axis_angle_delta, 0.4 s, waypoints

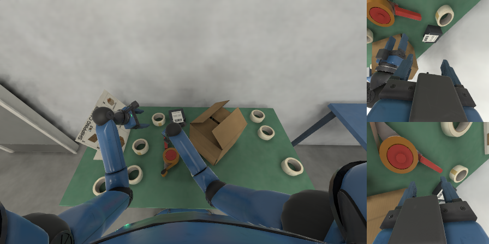R 541 48 164, 35 15 -92, 58 74 34, 64. L 573 172 333, 51 -45 -73, 86 35 37, 74. Base. Camera 105 -5 898, 61 -5 -79, -7 -100 0

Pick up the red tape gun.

right position: 1.6 3.1 -5.3; rotation: -0.46 0.04 0.89 43.7
left position: -10.0 -1.1 -5.1; rotation: -0.24 0.82 0.51 15.4
base: 0.0 0.0 0.0
